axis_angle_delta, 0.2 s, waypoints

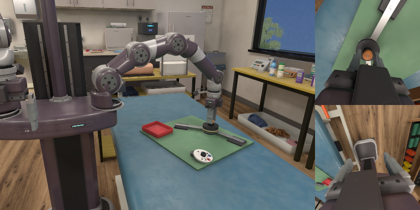R 341 -75 277, 0 0 -100, 0 -100 0, 94. L 24 703 77, 0 1 -100, 65 -76 -1, 38. Base. Camera 943 119 518, -90 29 -33, 30 95 1

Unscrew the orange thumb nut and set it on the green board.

right position: 0.0 0.0 0.0; rotation: 1.00 -0.06 0.01 0.1
left position: 0.0 -0.1 -0.1; rotation: 0.00 0.01 -1.00 28.5
base: 0.0 0.0 0.0
